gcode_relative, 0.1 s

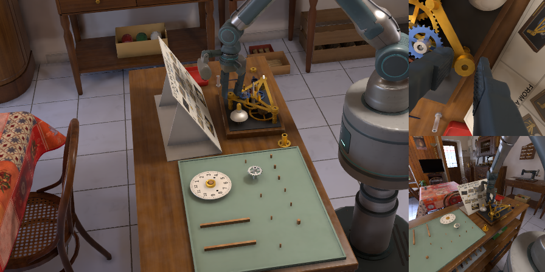R 583 -114 103, 9 4 -100, 94 33 10, 31. Base. Camera 555 1607 1242, 5 -79 -61, -100 -3 -5

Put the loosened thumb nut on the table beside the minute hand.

G91 G1 X-0.4 Y-3.4 Z0.1 A-0.1 B0.0 C-11.9 S31.4
